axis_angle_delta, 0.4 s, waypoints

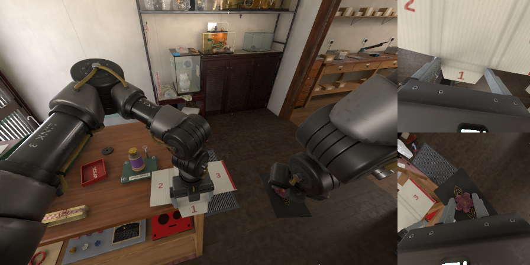R 419 -188 159, 41 -12 -91, -26 -97 1, 40. L 389 79 56, 0 0 -100, 37 -93 0, 105. Base. Camera 135 14 553, 78 13 -62, 17 -99 0

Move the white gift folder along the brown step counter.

right position: 0.0 0.0 0.0; gripper: 3.6
left position: -4.0 1.7 -1.1; rotation: -0.02 0.00 1.00 3.0; gripper: 10.2
base: 0.0 0.0 0.0
